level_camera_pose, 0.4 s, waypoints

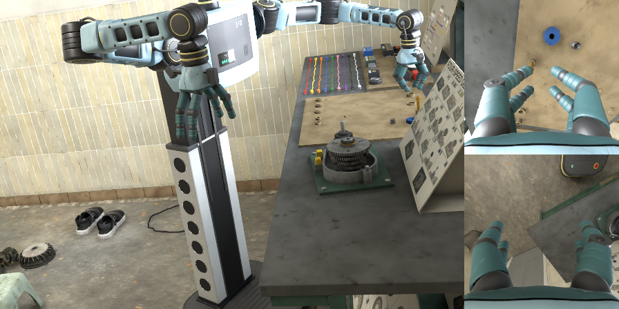R -114 362 1102, 0 100 0, 63 0 78, 112, tips 19 -66 131, 19 66 131, -19 66 131, -19 -66 131. L 532 558 1765, -1 100 -1, -100 -1 -8, 26, tips 19 21 131, 19 -21 131, -19 -21 131, -19 21 131. Base. Camera 677, -6 37 93, 99 16 0
R471591526500600500563500578112t500500500i500500500m500500500r500500500 L633639691499600499400499492026t500500500i500500500m500500500r500500500 B500500500

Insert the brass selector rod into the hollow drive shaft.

R472591526 L639645697500600500400500492027m500499500r500501500
